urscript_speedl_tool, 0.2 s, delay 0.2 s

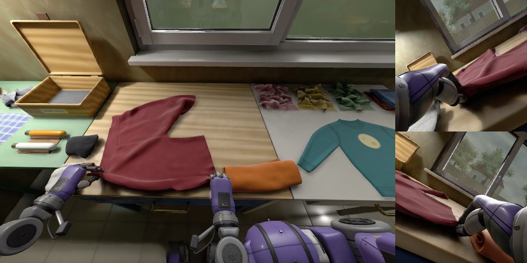R 56 492 156, -5 78 62, 7 -62 78, 0, tips 16 39 125, 19 53 126, 4 49 126, -12 47 122. L -373 492 181, 12 85 52, -3 53 -85, 0, tips 14 -38 125, 20 -52 126, 4 -48 126, -13 -47 121. Base. Head 0 53. Camera 1298, 0 79 61, 100 0 0

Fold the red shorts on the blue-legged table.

speedl(in_tool([0.001, -0.002, -0.014, 0.04, 0.00, 0.00]), a=5) # right
rq_move(200) # right
set_thumb([-0.009, -0.154, 0.030]) # right
set_index([0.007, 0.130, 0.021]) # right
set_middle([-0.001, 0.118, 0.017]) # right
set_ring([-0.001, 0.095, 0.001]) # right
speedl(in_tool([0.001, 0.003, -0.014, -0.08, 0.00, -0.01]), a=5) # left
rq_move(202) # left
set_thumb([-0.008, 0.142, 0.030]) # left
set_index([0.005, -0.130, 0.023]) # left
set_middle([-0.002, -0.109, 0.017]) # left
set_ring([-0.003, -0.095, 0.001]) # left
set_base([0.000, 0.000, 0.00])
set_head([0.00, 0.00])
